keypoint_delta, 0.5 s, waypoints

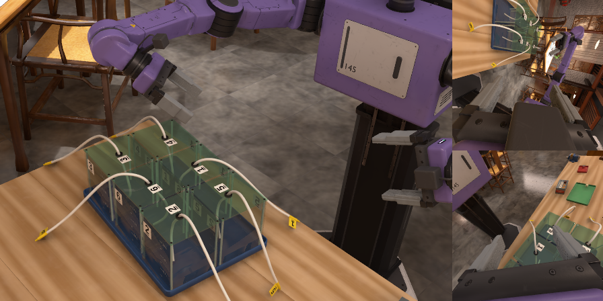R -44 666 1089, 81 57 -12, -15 0 -99, 94. L 309 612 818, -65 44 62, -27 -89 36, 94. Camera 966, 3 59 81, 100 -5 0

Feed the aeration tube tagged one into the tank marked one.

R500497501500500504499500495 L500500500499501500500500499
